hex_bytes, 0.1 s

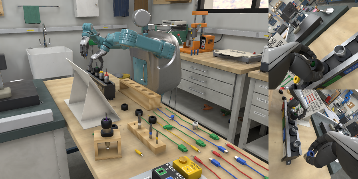R -379 311 1670, 0 100 0, -26 0 -97, 17, tips 16 32 124, 24 63 125, 6 64 125. L -261 374 1461, -1 100 1, 84 0 54, 46, tips 15 -16 124, 24 -77 126, 7 -77 126. Base. Camera 521, 0 34 94, 100 0 0

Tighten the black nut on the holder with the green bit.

800800800800800800FAF8008008008008008008008008008117FF7F4800808581865800800800800800800800800800800800800
